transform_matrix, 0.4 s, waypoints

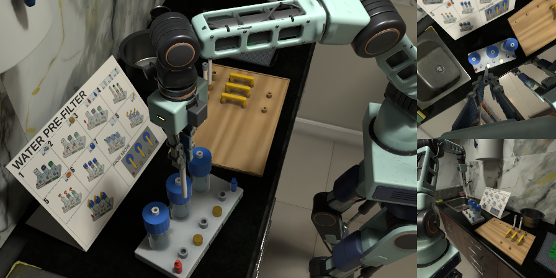R 521 312 356, 0 -1 -100, -43 -90 1, 14. Base. Camera 370 883 1082, 11 -65 -75, -98 -17 0
matrix: 0.903 -0.429 0.001 0.521 -0.429 -0.903 -0.015 0.312 0.007 0.013 -1.000 0.356; gripper: 0.014
base: 0.000 0.000 0.000

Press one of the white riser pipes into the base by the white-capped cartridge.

matrix: 0.916 -0.401 0.002 0.519 -0.401 -0.916 -0.010 0.358 0.005 0.008 -1.000 0.257; gripper: 0.000
